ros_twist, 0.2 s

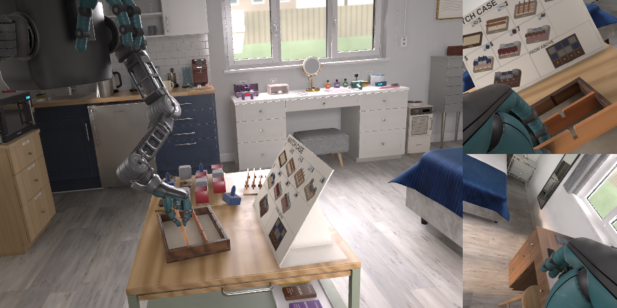R 598 -448 606, 0 0 -100, 100 0 0, 96, tips 15 -12 123, 21 106 124, 4 106 125, -13 107 122. L 405 -28 69, 14 -2 -99, -76 -64 -10, 1, tips 16 -38 124, 24 -54 125, 6 -54 125, -10 -43 56. Base. Camera 1032 -936 590, -42 87 -28, 91 41 -7

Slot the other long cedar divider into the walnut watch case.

right_twist: {linear: {x: 0.000, y: 0.000, z: 0.000}, angular: {x: 0.00, y: 0.00, z: 0.00}}
right_gripper: {position: 0.096}
right_thumb: {thumb_x: 0.000, thumb_y: 0.000, thumb_z: 0.000}
right_index: {index_x: 0.000, index_y: 0.000, index_z: 0.000}
right_middle: {middle_x: 0.000, middle_y: 0.000, middle_z: 0.000}
right_ring: {ring_x: 0.000, ring_y: 0.000, ring_z: 0.000}
left_twist: {linear: {x: 0.004, y: -0.008, z: -0.004}, angular: {x: -0.02, y: 0.00, z: 0.02}}
left_gripper: {position: 0.000}
left_thumb: {thumb_x: 0.000, thumb_y: 0.000, thumb_z: 0.000}
left_index: {index_x: 0.000, index_y: 0.000, index_z: 0.000}
left_middle: {middle_x: 0.000, middle_y: 0.000, middle_z: 0.000}
left_ring: {ring_x: 0.000, ring_y: 0.000, ring_z: 0.000}
cmd_vel: {linear: {x: 0.000, y: 0.000}, angular: {z: 0.00}}
